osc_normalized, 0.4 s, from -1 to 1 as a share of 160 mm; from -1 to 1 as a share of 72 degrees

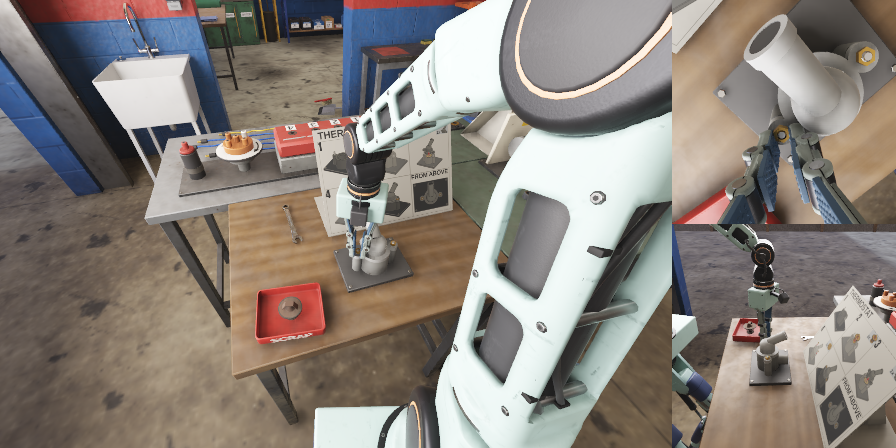R 417 73 958, 0 0 -100, -23 -97 0, 13. Base. Camera 1 134 1459, 71 -1 -71, -2 -100 0

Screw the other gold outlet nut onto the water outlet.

[0.005, 0.009, -0.001, 0.001, -0.001, -0.169, 0.99, 0.000, 0.000, 0.000]
